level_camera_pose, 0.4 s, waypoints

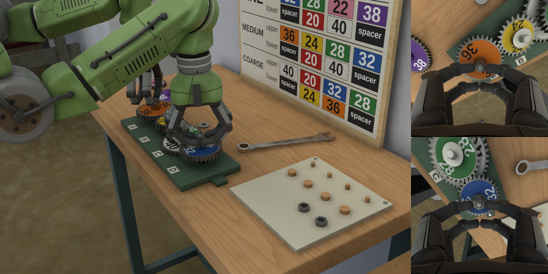R -36 404 732, 0 100 0, 100 0 5, 17, tips 18 -17 131, 18 16 131, -18 8 128, -18 -8 128. L -163 405 952, 0 100 0, -14 0 -99, 16, tips 19 17 131, 18 -15 131, -18 -8 128, -18 8 128. Base. Camera 466, -3 47 88, 100 7 0
R491601433500600500600500505017t500500500i500500500m500500500r500500500 L459601488500600500486500401016t500500500i500500500m500500500r500500500 B500500500

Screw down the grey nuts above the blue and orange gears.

R494601435500600500556500583024t500497500i500504500m500509502r500491502 L461601484500600500568500426024t500502499i500495500m500490502r500509502
